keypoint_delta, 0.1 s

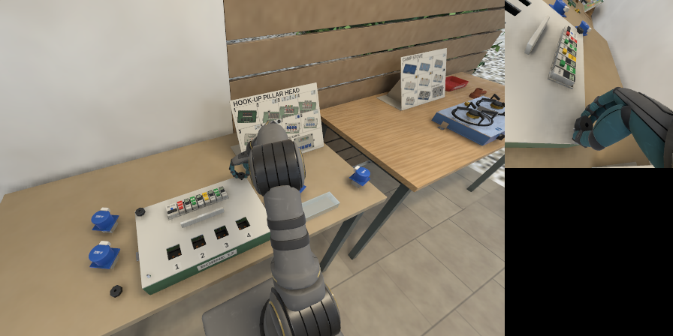R -43 576 547, 1 100 0, -99 1 12, 20, tips 13 21 104, 18 55 105, 3 54 105. Base. Camera 663, 0 70 71, 100 0 0

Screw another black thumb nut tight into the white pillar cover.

R500506500484501502515500498t500511497i500494498m500495498 B500500500
